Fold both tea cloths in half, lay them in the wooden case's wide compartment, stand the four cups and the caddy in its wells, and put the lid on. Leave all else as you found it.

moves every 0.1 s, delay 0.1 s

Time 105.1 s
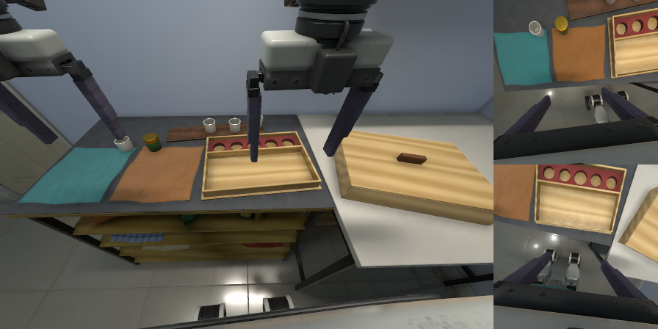C548 R519554301500600500600500509128e591500287 L414556317500600500600500509128e382493249

hold
B500500503
B499500512
B497500525
L499500499 B496500537
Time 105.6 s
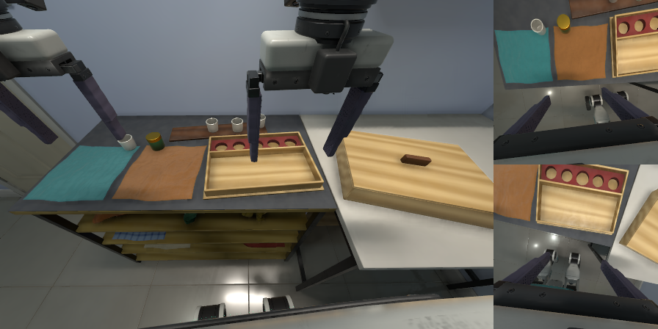C549 R519554301500600500600500509128e591500287 L414556316500600500600500509128e382493248

B495500548
R499500500 B494500557
L499500499 B493499564
B492499569
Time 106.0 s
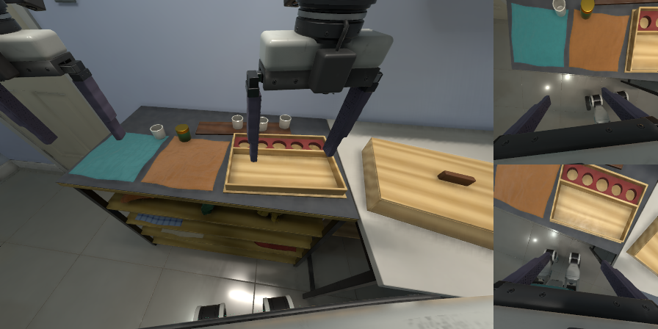C548 R518554301500600500600500509128e591500287 L414556316500600500600500509128e382493248

R500500500 B492500573
B492500575
R499500500 B493499574
B493499571
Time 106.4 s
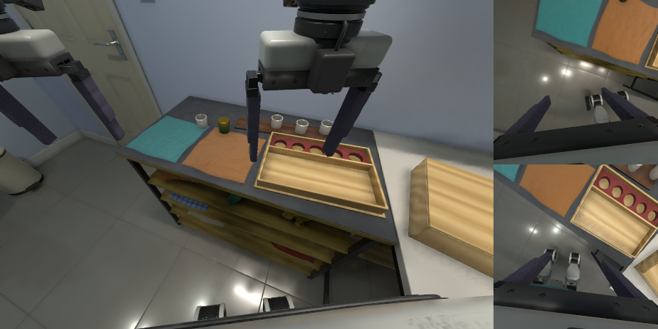C548 R518554301500600500600500509128e593500285 L414556316500600500600500509128e383493252

B493499567
B493500561
B494500552
R501500500 B496500542
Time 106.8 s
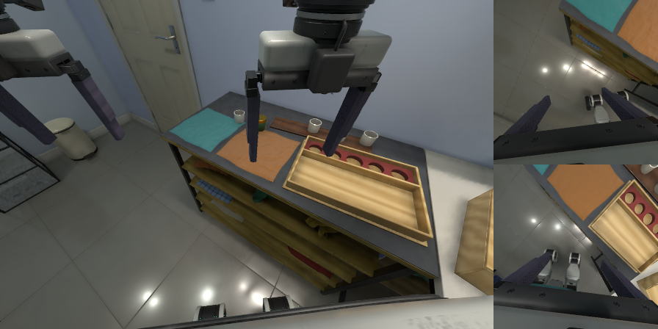C548 R518554301500600500600500509128e593500286 L414556316500600500600500509128e382494251

L501500501 B497500531
B498500520
hold
R501500500 L501500501 B507500492
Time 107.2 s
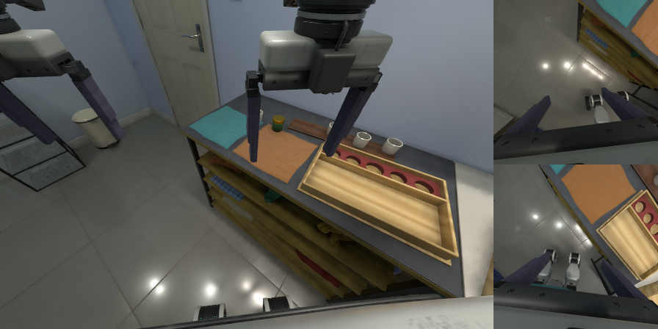C548 R518554301500600500600500509128e591500287 L414556316500600500600500509128e382493249

B518500474
L502501503 B530499458
R501501502 B540498446
B546497439
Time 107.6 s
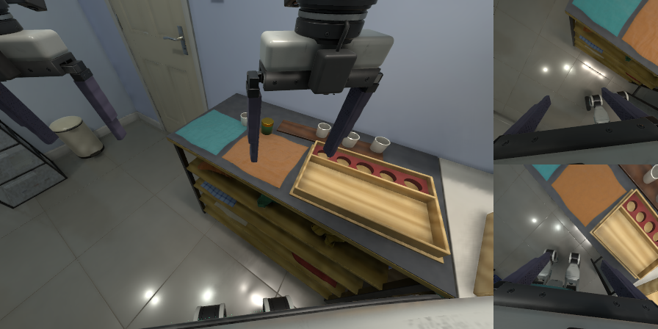C548 R519554301500600500600500509128e590500287 L414556317500600500600500509128e381493244

B547497436
B545497438
B540498445
B531499457
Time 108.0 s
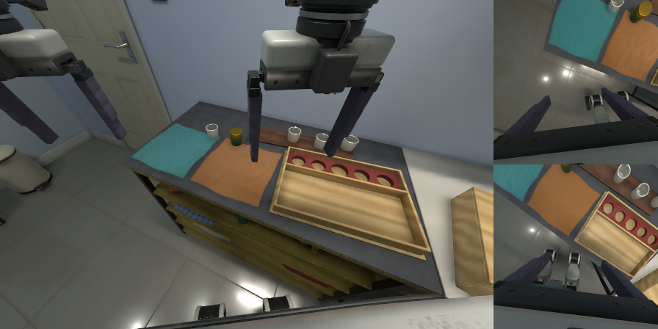C549 R519554301500600500600500509128e590500287 L414556317500600500600500509128e382493244

B520499473
B508500489
L499499498
hold
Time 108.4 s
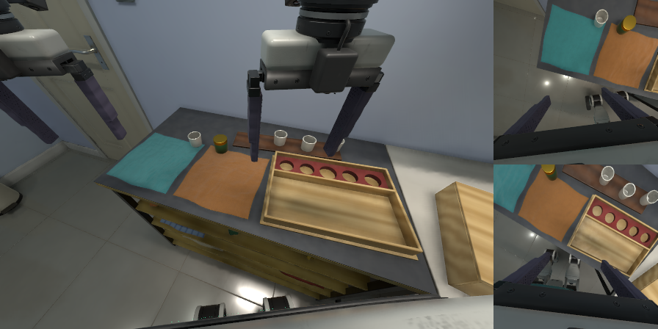C549 R519554301500600500600500509128e591500287 L414556317500600500600500509128e382493249

R499500500
hold
L500500500
hold
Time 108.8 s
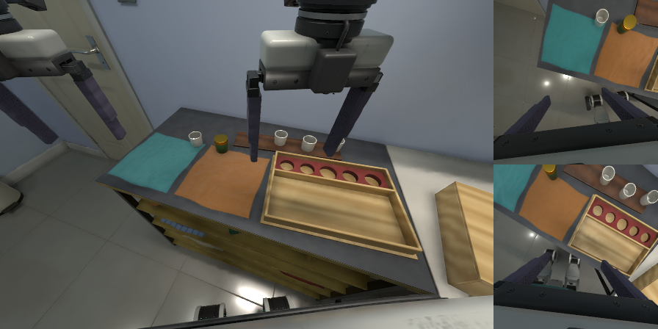C548 R518554301500600500600500509128e591500287 L414556317500600500600500509128e382493249

hold
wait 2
L497499500501499500500
L491497500502497500500
L485496500503495499500
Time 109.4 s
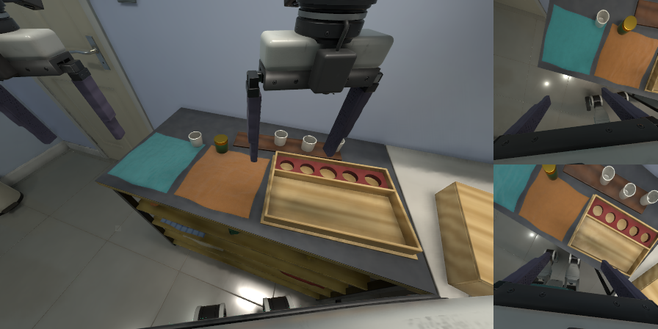C548 R518554301500600500600500509128e591500287 L413556317500600501599500510128e382493248

L480495500504493498500
L475494500505491498500
L471493499506489498500e488505479
L467493498506487497500e487507476
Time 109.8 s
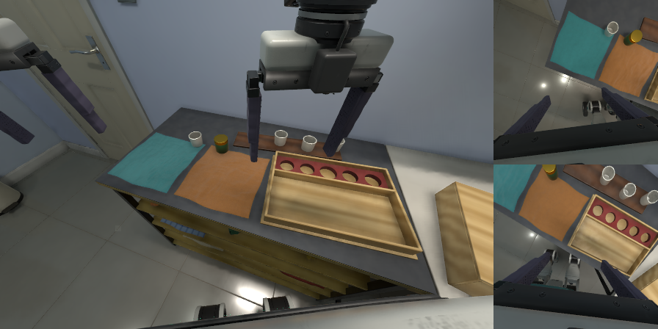C548 R518554301500600500600500509128e591500287 L401553316503600509597495524128e376496240

L464494496507486496500e485513474
L461497495508485495500e483519472
L461501494508484494500e483523471
L462504493508484493500e484527472
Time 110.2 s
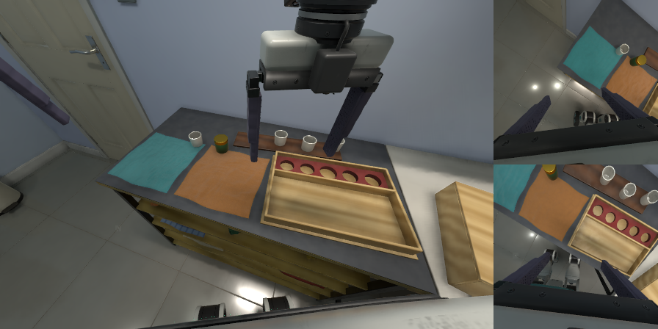C548 R519554301500600500600500509128e591500287 L387551315507598521589485542128e370502230

L465509493508484491500e485532473
L469514495508484490500e486538476
L474518498508485489500e488544481
L482522502507487487500e491548487
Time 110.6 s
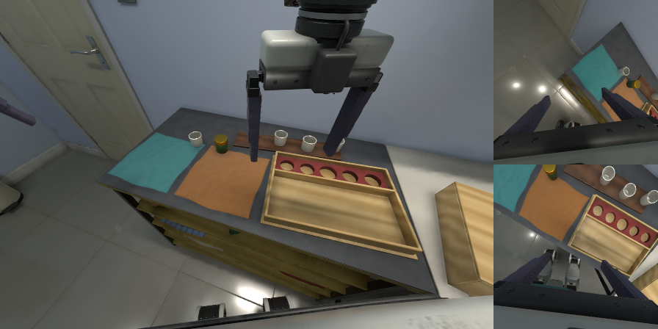C548 R518554301500600500600500509128e591500288 L372556312515592535573466559128e363516219

L490526507507489486500
Re499500500 L498529513507490486500e498551499
L506531519506494487500e502553507
L514533525505499489500e506552518
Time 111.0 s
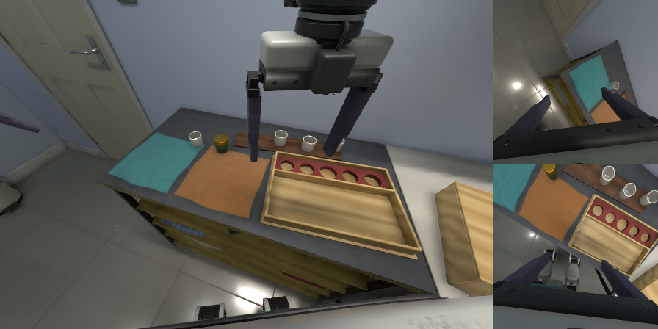C548 R518554301500600500600500509128e591500288 L369568317527583548553445565128e360539215

L519536531505504493500e509546526
L525535535505508498500e512540532
L533532539505512501500e515534538
L542526542505514502500e519528544
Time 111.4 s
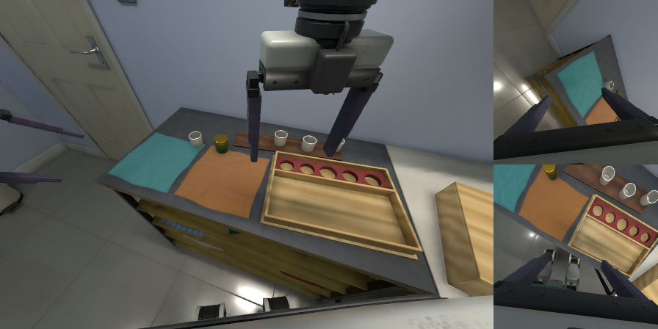C548 R519554301500600500600500509128e591500287 L379584331539577551553436556128e364560226

L549520543506516504500e521521545
L553515543506517508500
L553511542506518511500
L551507540507519513500
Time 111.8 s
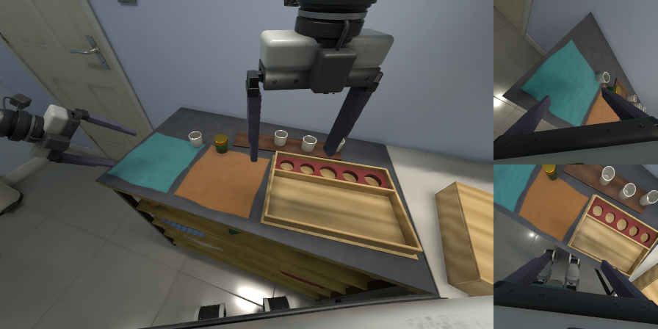C548 R518554301500600500600500509128e591500287 L401592350545577546570438535128e374569247

L548505537507519516500
L545501534508518518500
L541496531508517518500
L536493527507516518500e524483531
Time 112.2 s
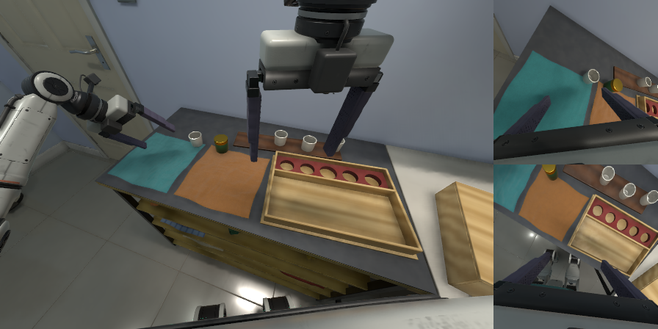C548 R518554301500600500600500509128e591500287 L425593367537583542591459501128e390566271

L532491524507515518500e522482526
L528488521507513517500e521483522
L523487518506511515500
L518488515506509513500
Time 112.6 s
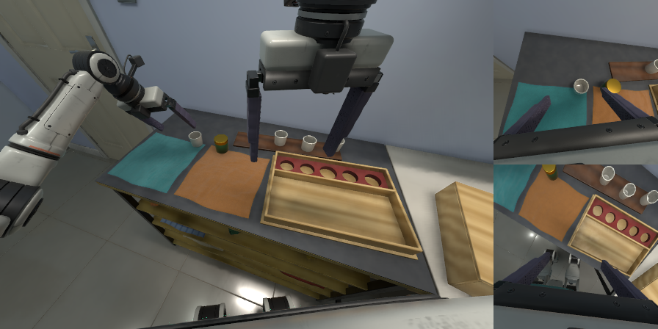C548 R518554301500600500600500509128e591500287 L437589376525587543597482481128e398560279

L515490511505507510500
L511491508503506508500
L507493506502504506500
hold
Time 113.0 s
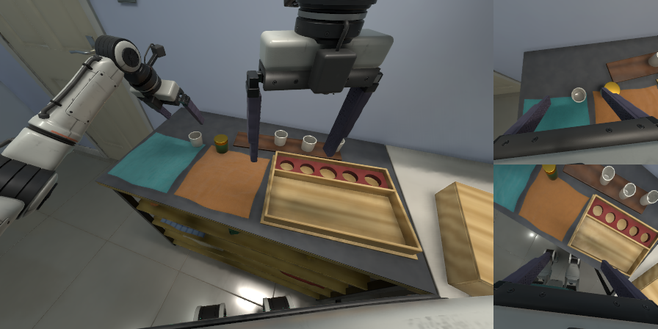C548 R518554301500600500600500509128e591500287 L443585381516587546595499469128e404555285

hold
hold
L500500500
hold
L500503500500500500463
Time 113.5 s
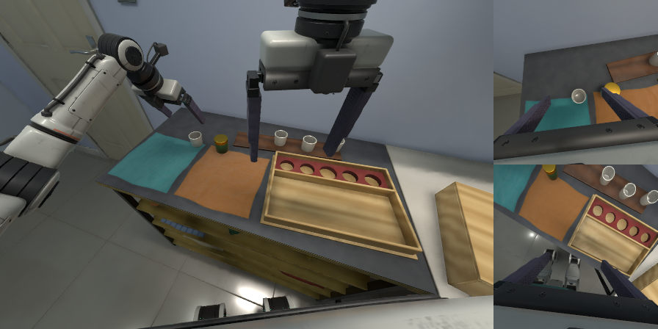C548 R518554301500600500600500509128e591500287 L443584381515587547595500469128e405554285

L501513500
L501523502501500500460
L501530504501500500460
L501531504500500500476
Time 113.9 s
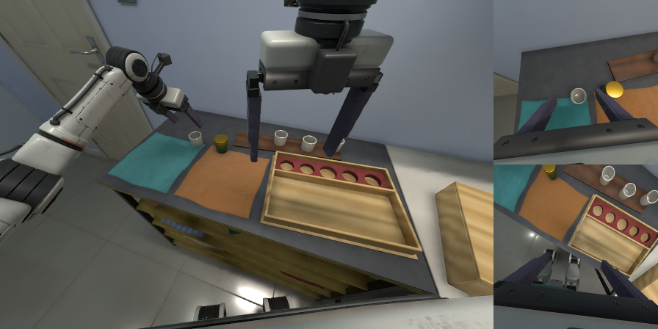C548 R518554301500600500600500509128e591500287 L443591382515587548595500469085e405557285

L502526504
L501518504
L501509502
hold
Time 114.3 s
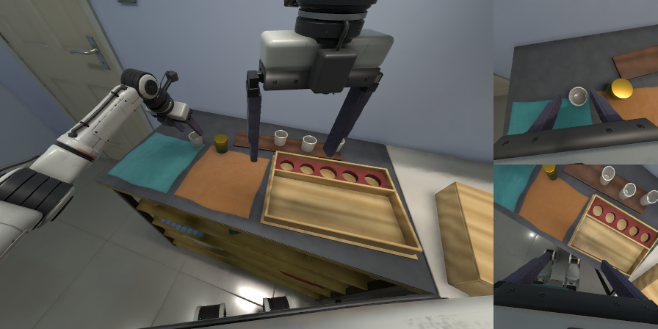C548 R518554301500600500600500509128e591500287 L444602383515587547595500469072e407562284

hold
L502509502
L503518504
L504521505
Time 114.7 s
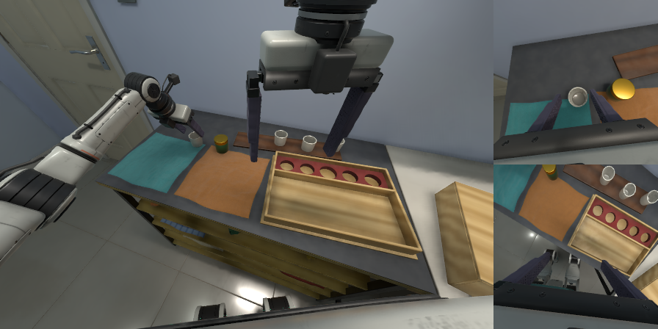C548 R518554301500600500600500509128e591500287 L445606384515587547595500469072e408563284

L503518505500500500474
L502511503
L500505500
hold
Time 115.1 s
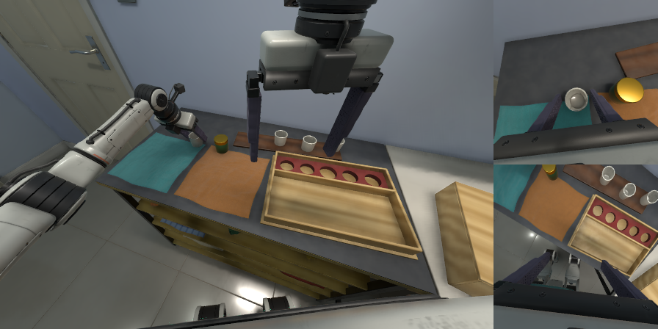C548 R518554301500600500600500509128e591500287 L446611386516587547595500469071e410565284

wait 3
L500500500500500500493
L500500500500500500504
hold
hold
L500489503
L501480509
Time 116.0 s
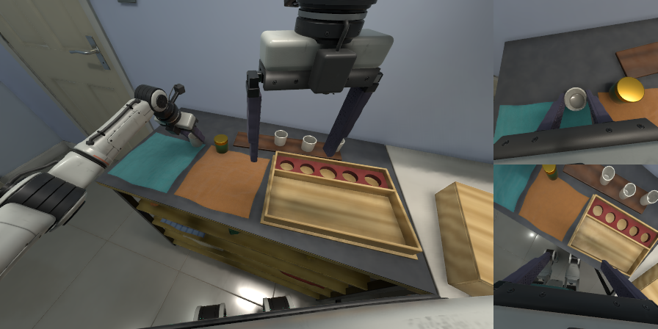C548 R518554301500600500600500509128e591500287 L446611385515587547595500469050e410565284

L503481521
L504489530
L504500526501500500500
L503509518
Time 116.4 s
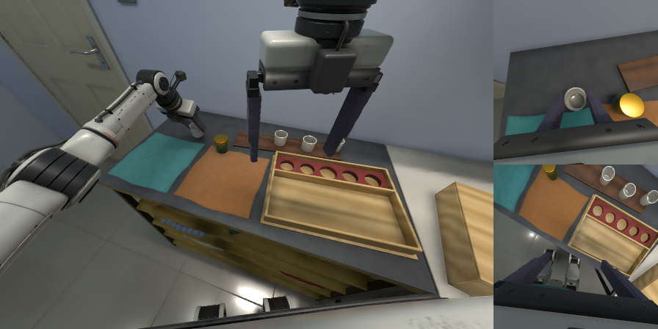C548 R518554301500600500600500509128e591500287 L447605395516587547595499469050e419556290

L500515510
L500515505501500500521
L500510502
L500504501
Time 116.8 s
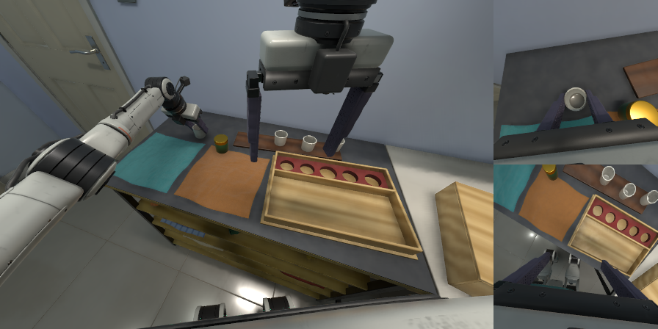C548 R518554301500600500600500509128e591500287 L447611399516586548595500469050e428554292

hold
hold
hold
hold
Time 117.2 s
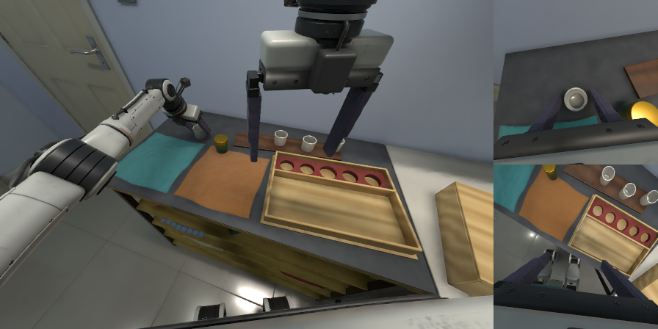C548 R518554301500600500600500509128e591500287 L447611399516586548595500469071e428554292

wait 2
L500487500
L501473499
L503462497
L506461493
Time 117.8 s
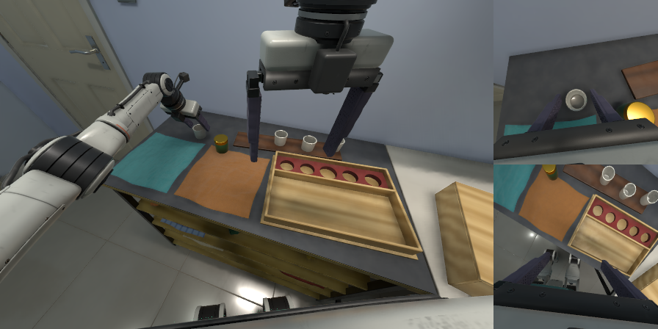C548 R518554301500600500600500509128e591500287 L448603399516586548595500469071e425551292

L517469483e483499498
L527482471
L535492462
L540496458499500500500
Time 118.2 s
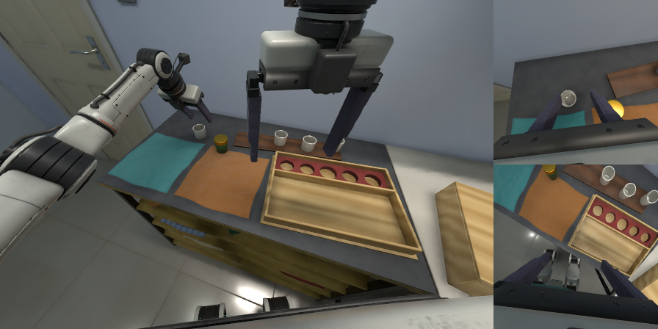C548 R518554301500600500600500509128e591500287 L455592392516586548595500469071e419553291

L538504463
L531514473
L520521487
L510523498
